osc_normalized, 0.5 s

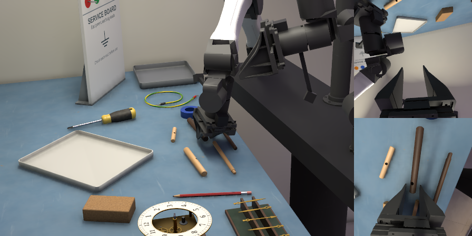R 349 -6 15, 13 -18 -97, -99 -4 -13, 34. L 316 203 252, 89 -39 -24, 41 91 3, 50. Camera 780 1366 672, -23 -89 -39, -96 27 -4

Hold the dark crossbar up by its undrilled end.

[0.001, -0.007, -0.005, -0.001, 0.007, -0.004, 0.73, 0.000, 0.000, 0.000, 0.000, 0.000, 0.000, -0.34]
